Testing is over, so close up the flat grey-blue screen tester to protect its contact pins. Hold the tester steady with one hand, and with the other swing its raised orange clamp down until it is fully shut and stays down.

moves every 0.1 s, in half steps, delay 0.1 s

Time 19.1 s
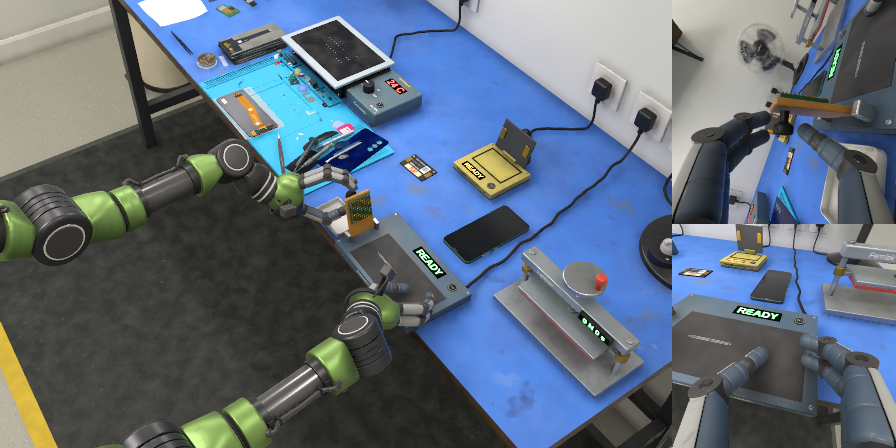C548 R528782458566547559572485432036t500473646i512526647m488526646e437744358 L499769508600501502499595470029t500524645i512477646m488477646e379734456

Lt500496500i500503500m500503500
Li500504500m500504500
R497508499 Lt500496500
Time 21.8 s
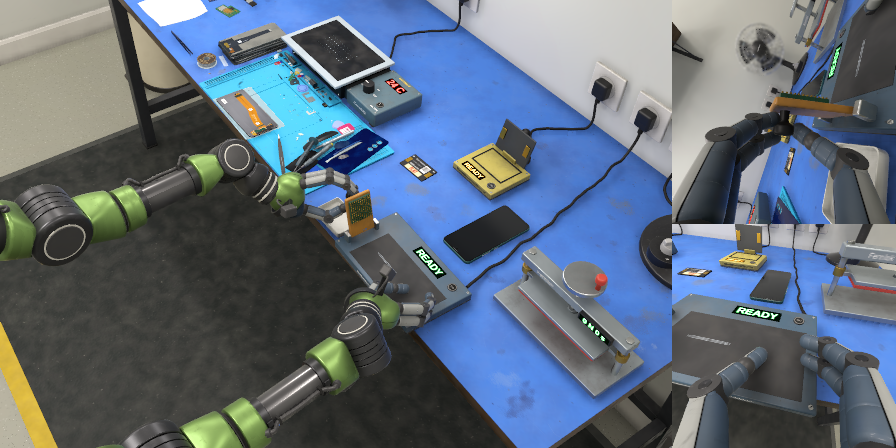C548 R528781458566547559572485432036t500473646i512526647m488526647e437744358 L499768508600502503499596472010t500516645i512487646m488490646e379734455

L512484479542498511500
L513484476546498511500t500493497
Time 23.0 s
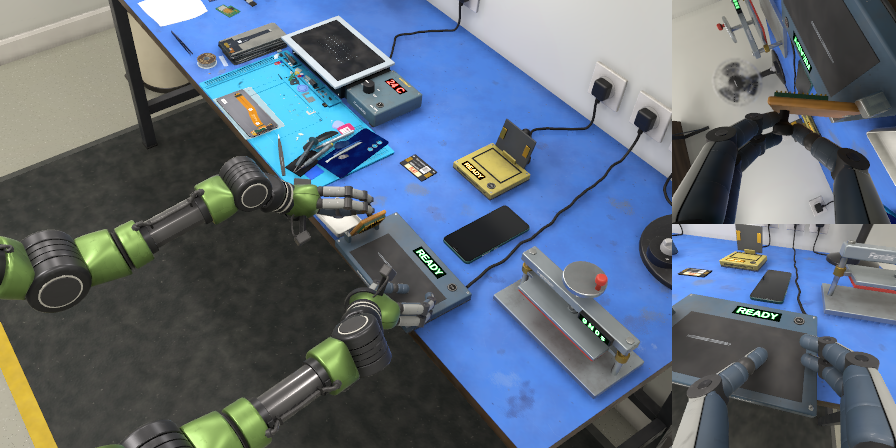C548 R528782458566547559572485432036t500473645i512526647m488526646e437744358 L506765497598517506482587546009t500516644i512487647m488492645e380745440

L512504474545510514500
L512506474545510514500
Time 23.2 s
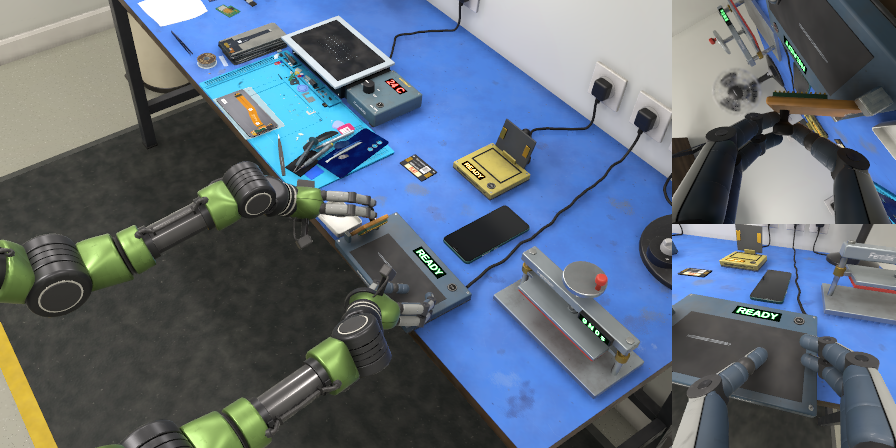C548 R528782458566547559572485432036t500473645i512526647m488526646e437744358 L507766495598521507479579557009t500516644i512487647m488492645e381745439

L512508474545512514500i500510496m500502500
L513510476544512516500
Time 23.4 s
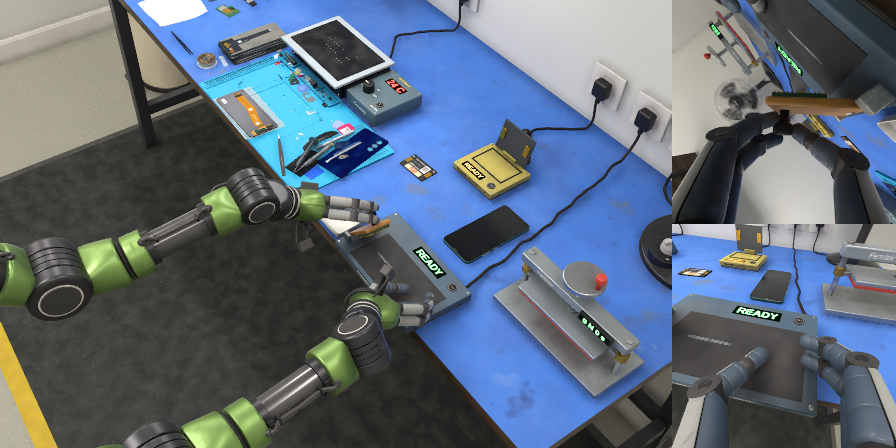C548 R528782458566547559572485432036t500473645i512526647m488526646e437744358 L508766494597524506478570568008t500516644i512487647m488493645e382745437

L511512477544514516500
L512514479542514517500
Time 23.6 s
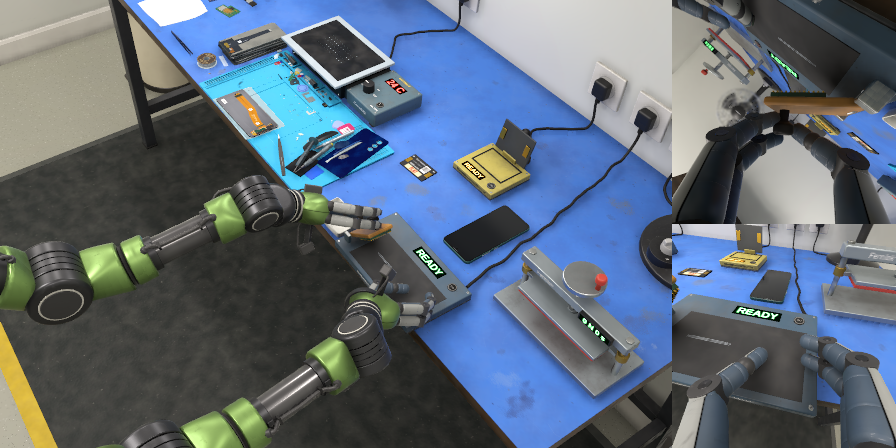C548 R528782458566547559572485432036t500473645i512526647m488526646e437744358 L509767492596527507478560577008t500515644i512487647m488493645e383746435

L510516480542514517500
L510516480543514519500
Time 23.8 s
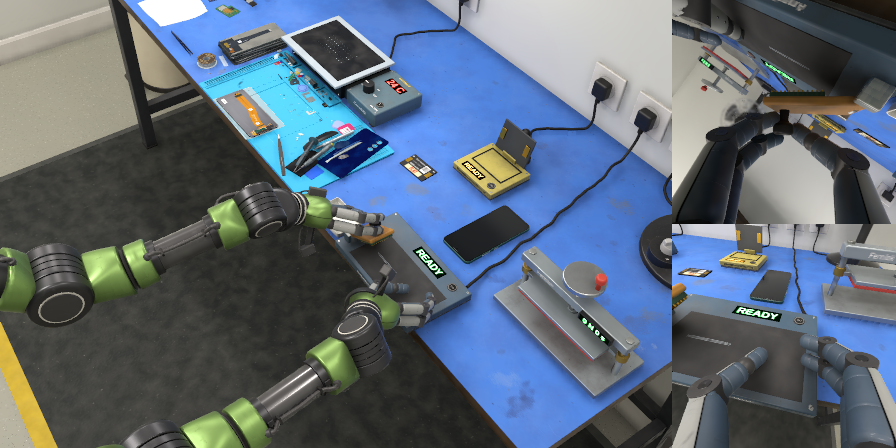C548 R528782458566547559572485432036t500473645i512526647m488526646e437744358 L510768490595531506478549585008t500515644i512487647m488493646e383745434

L509518482542514521500
L509518482542516521500
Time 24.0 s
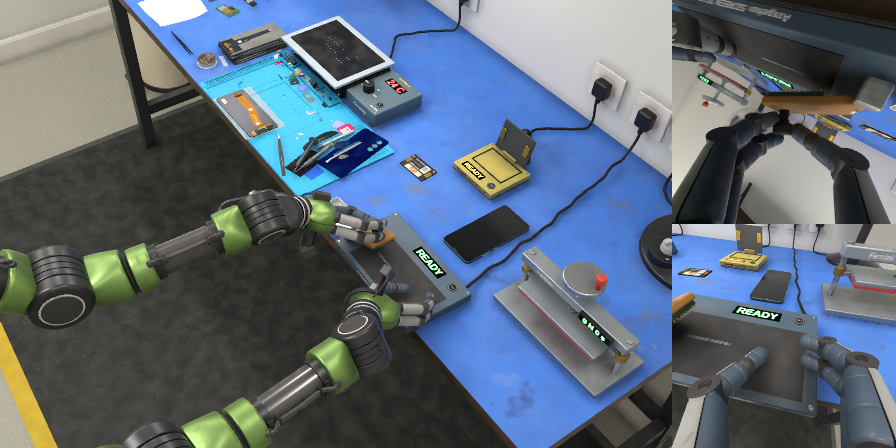C548 R528782458566547559572485432036t500473645i512526647m488526646e437744358 L511770489593535507480537591008t500515644i512487647m488493646e384745433

L507520485539516520500
L505518485535514520500t500494499i500512495m500500499
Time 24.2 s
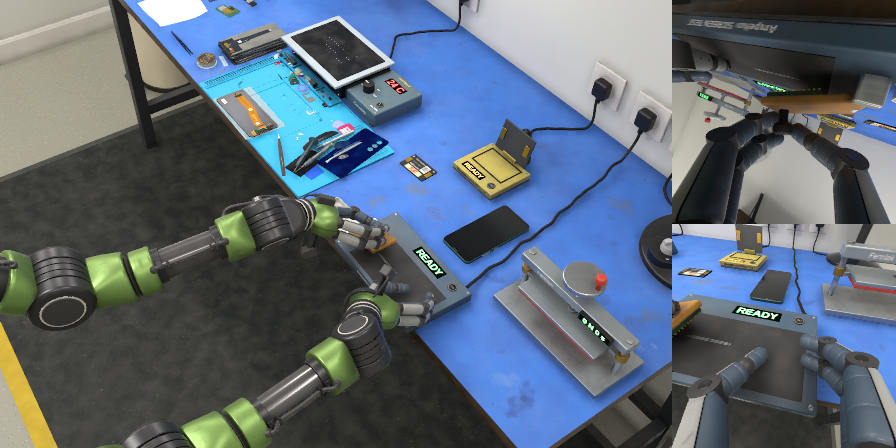C548 R528782458566547559572485432036t500473645i512526647m488526646e437744358 L512771488591540507481525595008t500515644i512487647m488493646e385744432

L504516488529512517500
L503514490524510515500
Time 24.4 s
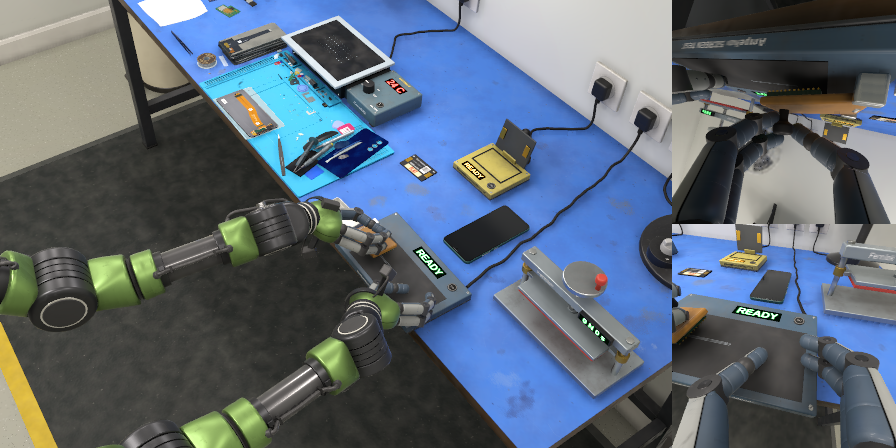C548 R528782458566547559572485432036t500473645i512526647m488526646e437744358 L513773487589544508485513598008t500515644i512487647m488494645e386744431

L500512494517508511500
Rm500503502 L499510496
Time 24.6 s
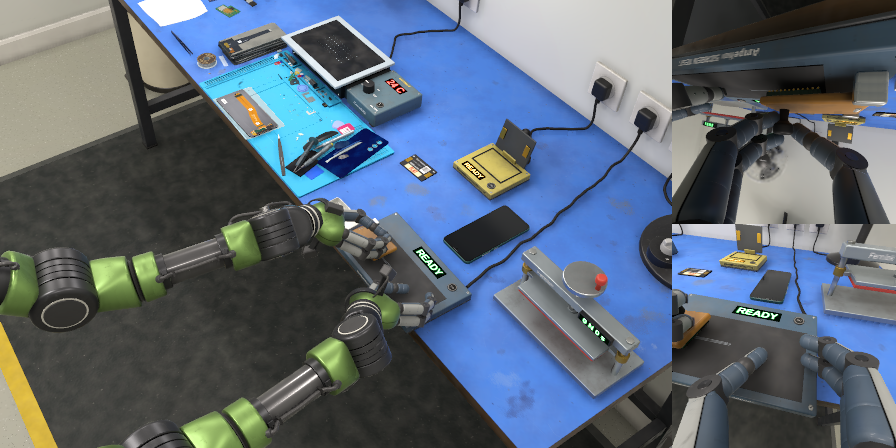C548 R528782458566547559572485432036t500473645i512526647m488526646e437744358 L514775486587548509487505599008t500515645i512487647m488493645e387743430

hold
hold
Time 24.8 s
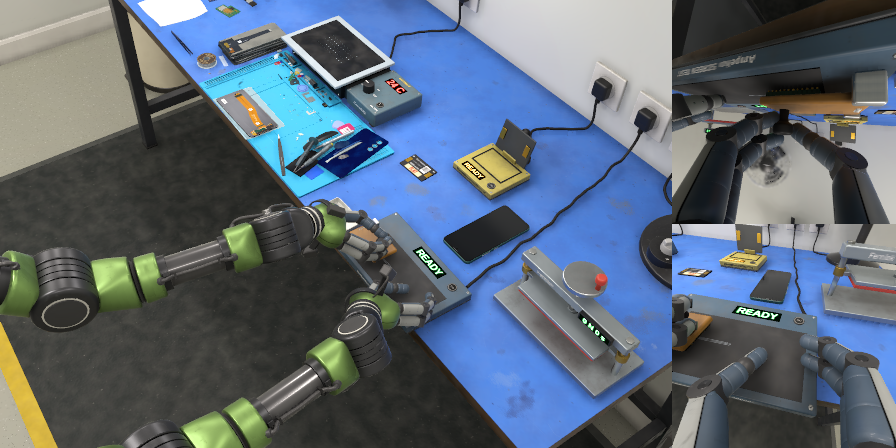C548 R528781458566547559572485432036t500473645i512526647m488526647e437744358 L514776485586550509489501599007t500515645i512487647m488493645e387743430

Rm500503501 L496504499500500500500t500494498i500512494m500499501
hold
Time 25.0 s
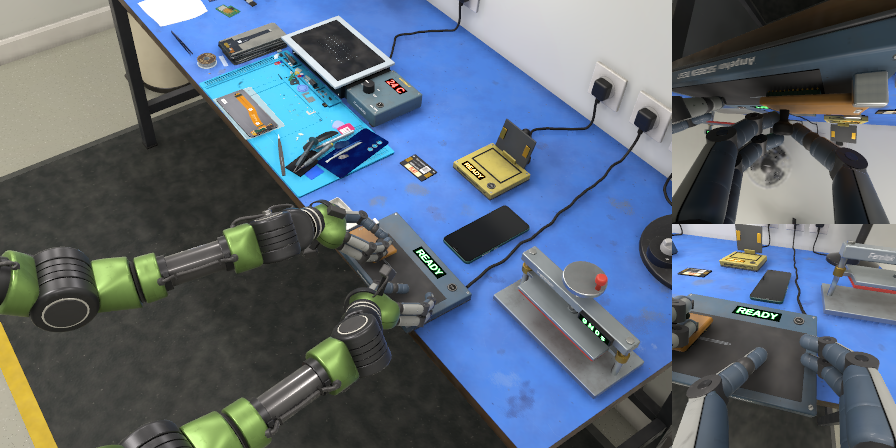C548 R528781458566547559572485432036t500473646i512526647m488526647e437744358 L514776485586550509489500599007t500515645i512487647m488493645e388743430

hold
hold
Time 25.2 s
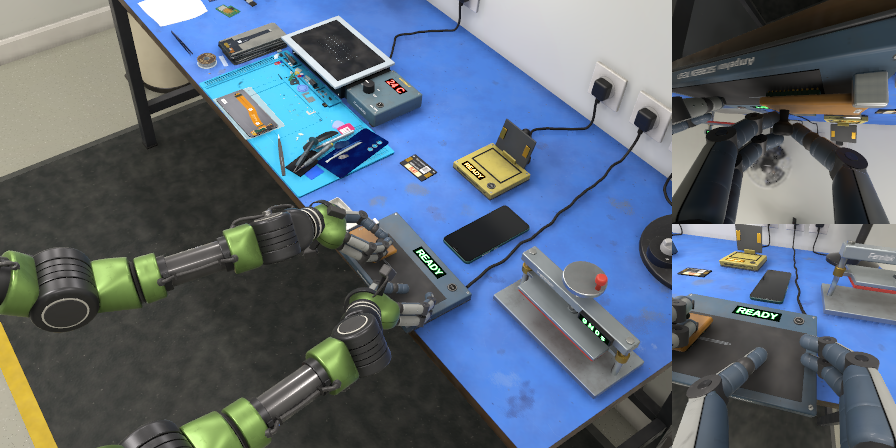C548 R528781458566547559572484432036t500473646i512526647m488526647e437744358 L514776485586549510489500599007t500515645i512487647m488493645e387743430

L497500499t500495498i500509496
L499498496t500498499i500503499
Rm500503500 L497498497t500501500i500499500m500499500
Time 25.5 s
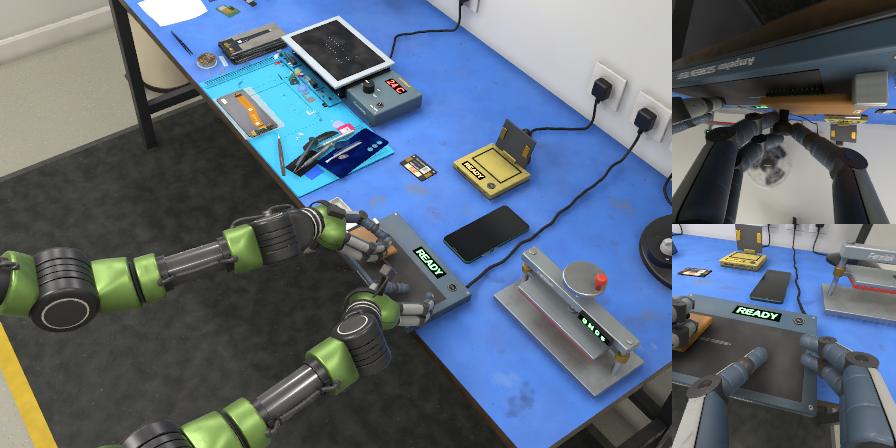C548 R528781458566547559572484432036t500473646i512526647m488526647e437744358 L514776485586549510489500599008t500515645i512487647m488493645e387743430

L495498498t500502500i500498500m500498500
R497502499 L492500496t500503500i500497500m500496500
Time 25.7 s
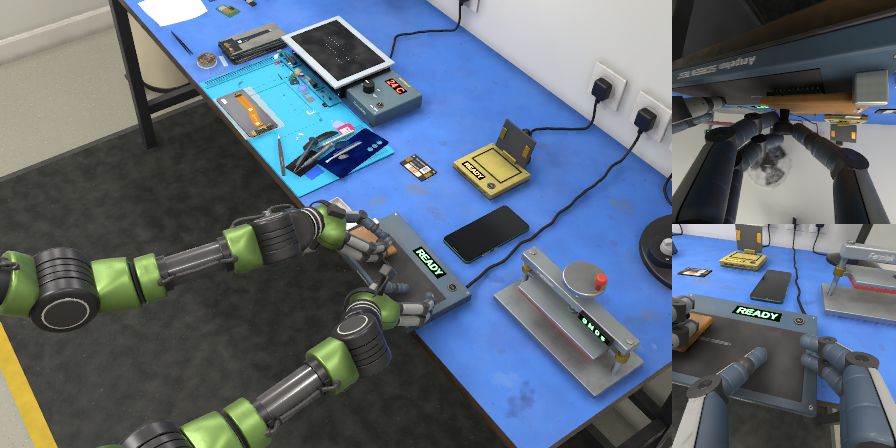C548 R528782458566547559572485432036t500473645i512526647m488526647e437744358 L514776485586550509489500599011t500517645i512485647m488493645e387743430

R497494499 L489500498t500504500i500496500m500495500
R497484497 L478498497t500513500i500488499m500483501
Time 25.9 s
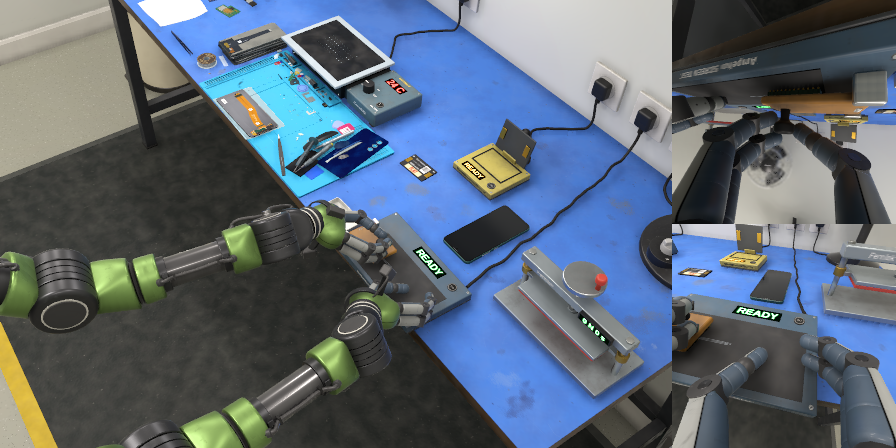C548 R528781458566547559572485432036t500473645i512526647m488527647e437744358 L513776485586550509489500599014t500518645i512484647m488491645e387743430

R494472494t500495500i500505500m500506500 L465490497t500506500i500496499m500489501
R481450483t500487500i500513500m500511500 L443476495t500510500i500490500m500483501
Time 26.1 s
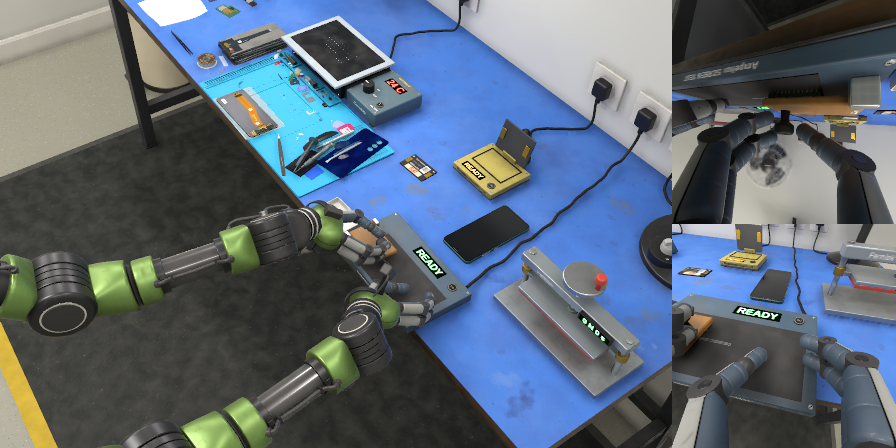C548 R528781458566547559572485432038t500472646i512526647m488528647e437744358 L512776485586550509489501599027t500525645i512478647m488483646e386745430

R467432472t500480500i500521500m500518500 L423462491t500514500i500485500m500482500
R448418455t500476500i500525500m500523500 L402444488t500521500i500478500m500477500
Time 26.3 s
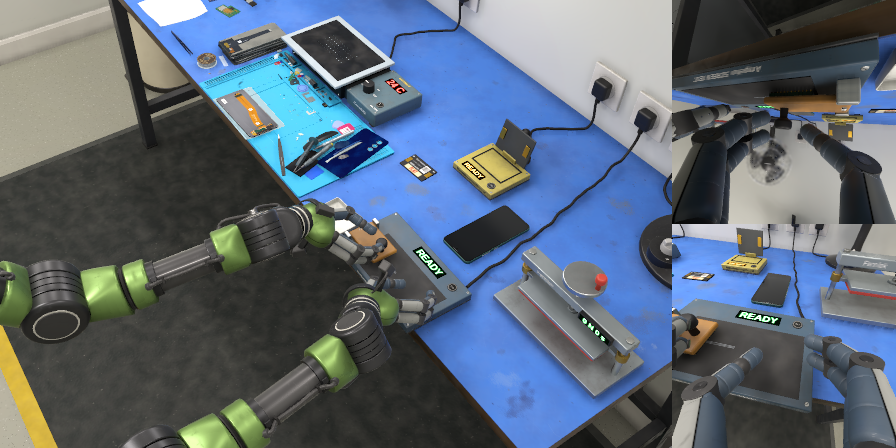C548 R525775456565547559572485432060t500461646i512537647m488538647e435748356 L505773484586550509489501599043t500532645i512472647m488471646e380752428

R438412444t500474500i500527500m500526500 L391432486t500525500i500474500m500475500
R434418441t500475500i500527500m500524500 L392426487t500527500i500473500m500473500
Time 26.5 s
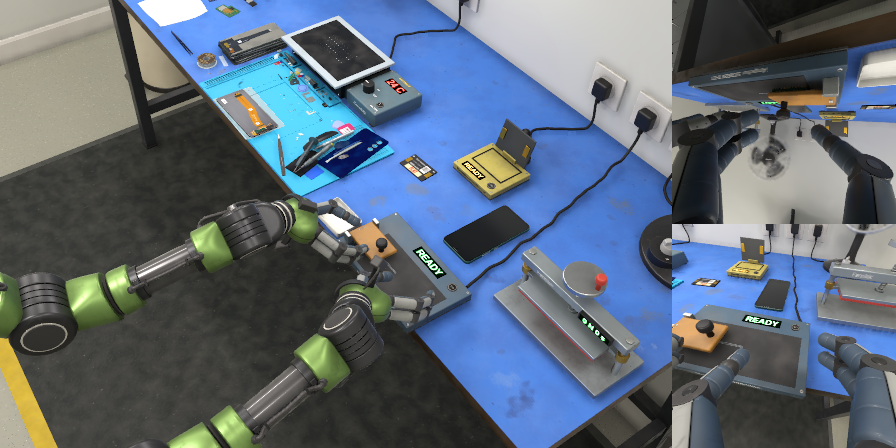C548 R522770453565547559572485432083t500449646i512549647m488550648e433751355 L499769484586550510489501599065t500543645i512461647m488461647e376755427

R441430447t500482500i500520499m500520499 L404430487t500526500i500472499m500477500
R459456463t500489499i500511499 L435450491t500519500i500478499m500483501
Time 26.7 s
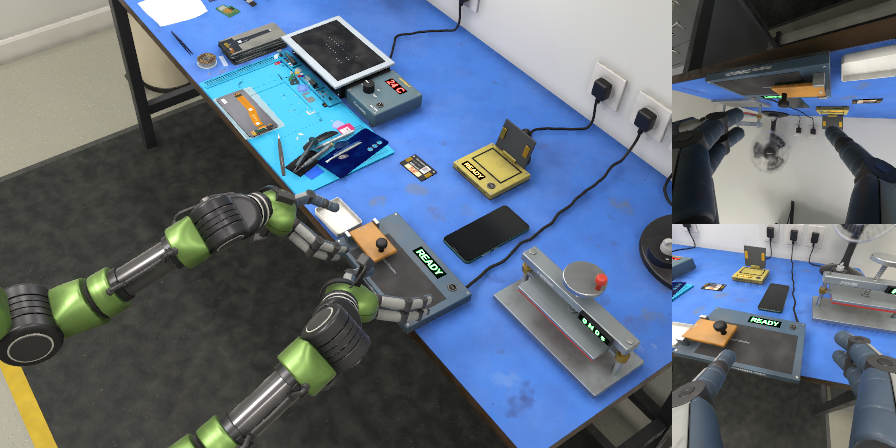C548 R516763448566547559572485432117t500432646i512567648m488566648e429755351 L490763483586550510489500599099t500560646i512444647m488444647e370760426

R478478480 Lt500511499m500488500
Lt500504500m500492500
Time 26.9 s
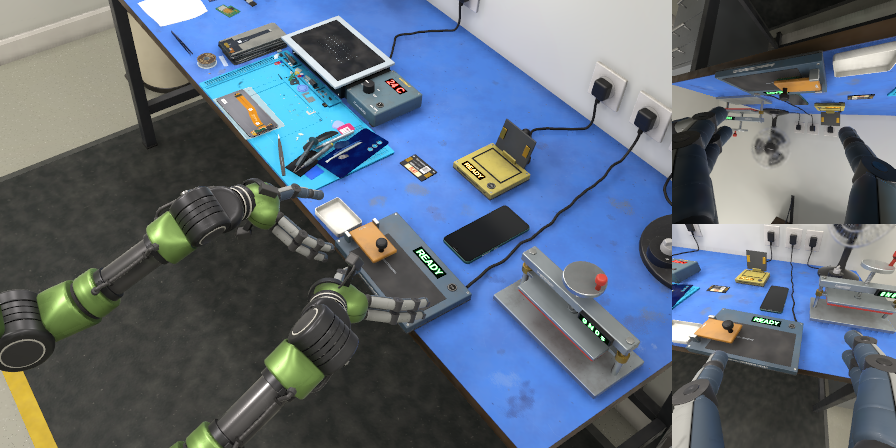C548 R513759445566547559572485432126t500426646i512573647m488573647e427758349 L485759482586550509489500599125t500573646i512429647m488432647e366763425

Rt500499500 Lm500495499
hold
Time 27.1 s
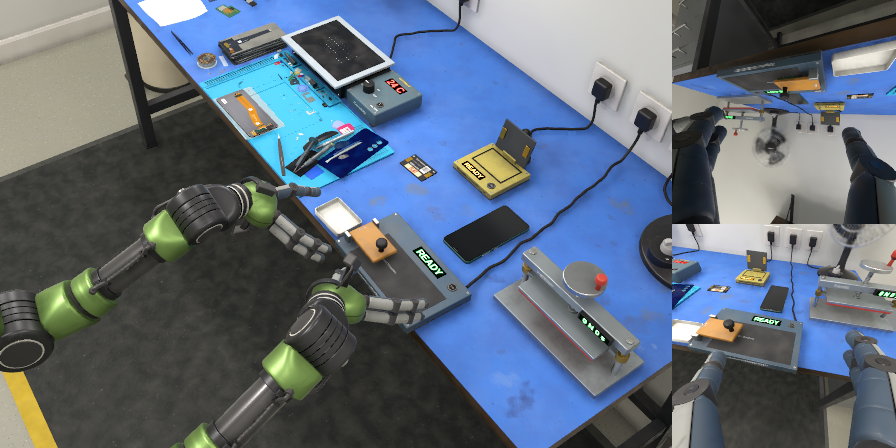C548 R513759445566547559572485432126t500425645i512574647m488574647e426759348 L484759482586550509489501599126t500575646i512426646m488427647e366763425

hold
hold
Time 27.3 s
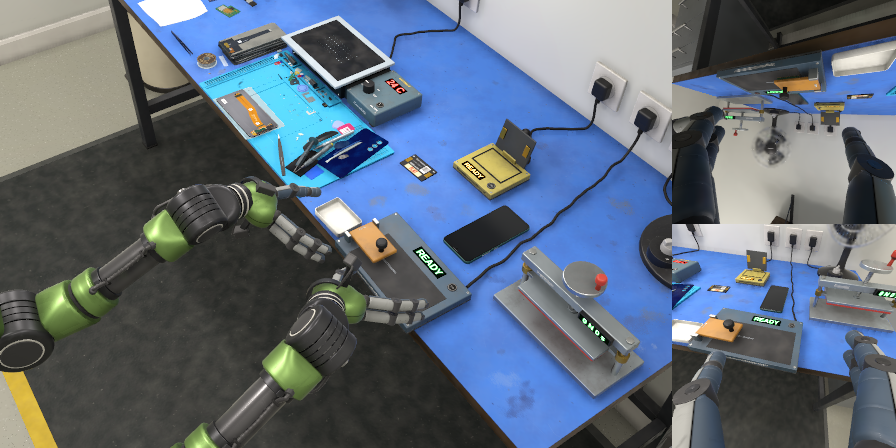C548 R513759445566547559572485432126t500425646i512574647m488574647e426759348 L484758482586550509489501599126t500575646i512426646m488426647e366763425

hold
L498500501
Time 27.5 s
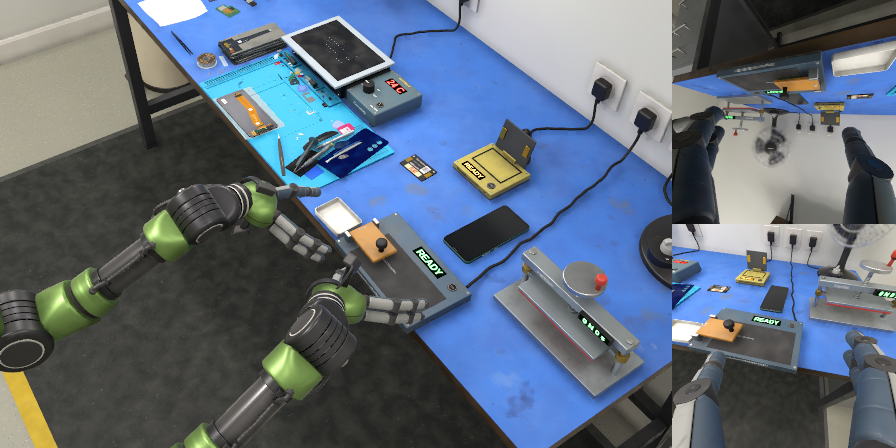C548 R513759445566547559572485432126t500425646i512574647m488574647e426759348 L484758482586550509489501599126t500575646i512426646m488426646e366763425

hold
hold
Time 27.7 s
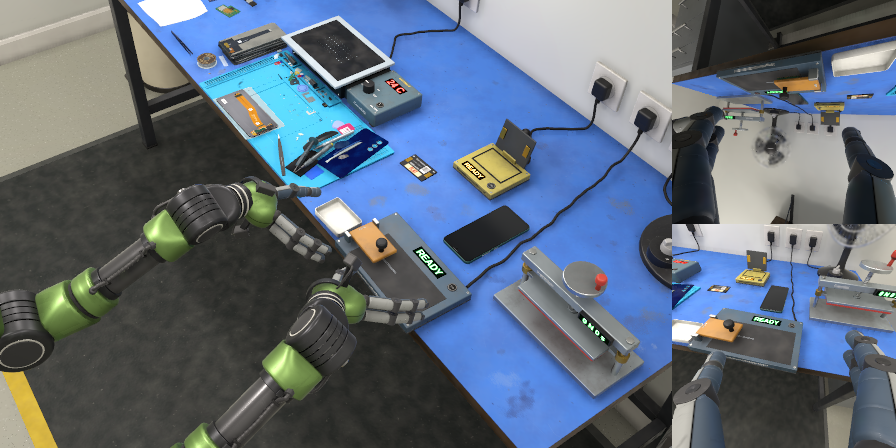C548 R513759445566547559572485432126t500425646i512574647m488574647e426759348 L484759482586550509489501599126t500575646i512426646m488426646e366763425

hold
hold
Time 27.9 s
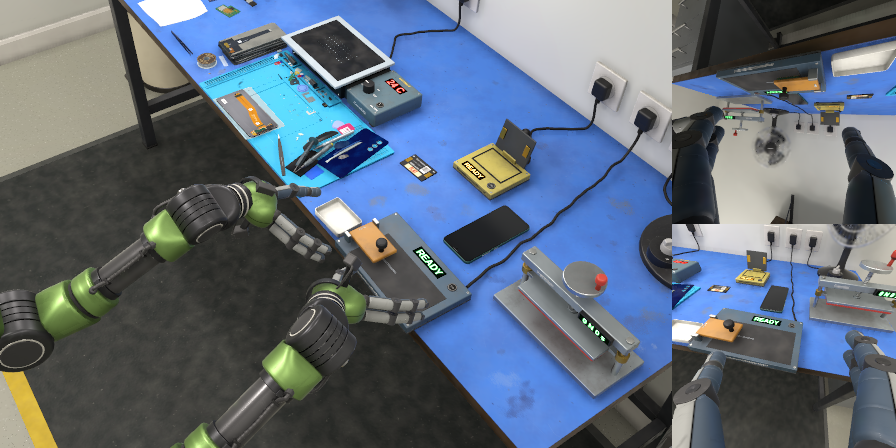C548 R513759445566547559572485432126t500425646i512574647m488574647e426759348 L484759482586550509489501599126t500575646i512426646m488426646e366763425

done
